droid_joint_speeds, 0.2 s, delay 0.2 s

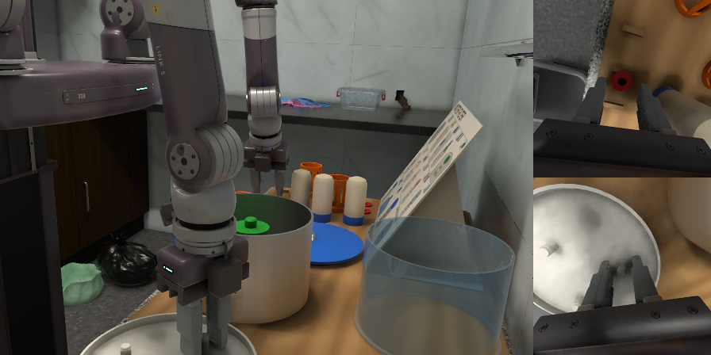R joints 12 51 32 83 0 13 15, 437 -267 41, 0 0 -100, 45 89 0, 28. L joints 7 25 68 81 -79 17 -14, 345 285 55, 0 29 -96, 100 8 2, 43. Torso joints 804. Base. Camera 636 -704 375, -28 92 -27, 95 30 4

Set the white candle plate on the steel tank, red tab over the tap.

[0.00, 0.00, -0.01, -0.01, 0.00, 0.03, 0.00, 1.00, 0.00, 0.00, 0.00, 0.00, 0.00, 0.00, 0.00, 0.54, 0.000, 0.000, 0.000, 0.00]
